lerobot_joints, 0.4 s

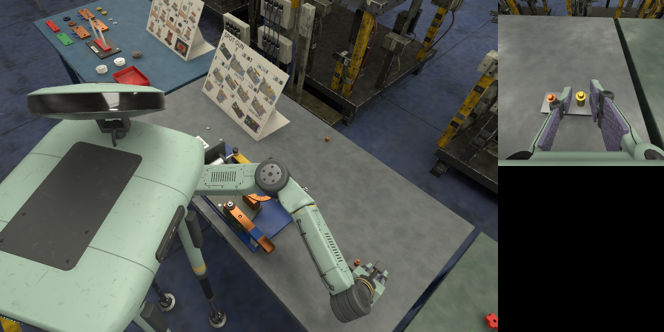R joints 76 108 108 71 -67 -100 68, 177 -683 64, 66 -39 -65, -51 -86 0, 30. Torso joints 614. Base. Camera -253 -421 1005, 60 17 -79, 27 -96 0
{"j1.pos": 76.0, "j2.pos": 107.7, "j3.pos": 107.6, "j4.pos": 71.0, "j5.pos": -66.8, "j6.pos": -99.7, "j7.pos": 68.1, "grip.pos": 25, "t1.pos": 614.0, "forward.pos": 0.0, "left.pos": 0.0, "turn_left.pos": 0.0}

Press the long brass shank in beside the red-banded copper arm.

{"j1.pos": 76.0, "j2.pos": 107.7, "j3.pos": 107.6, "j4.pos": 71.0, "j5.pos": -66.8, "j6.pos": -99.7, "j7.pos": 68.1, "grip.pos": 6, "t1.pos": 614.0, "forward.pos": 0.0, "left.pos": 0.1, "turn_left.pos": 0.0}
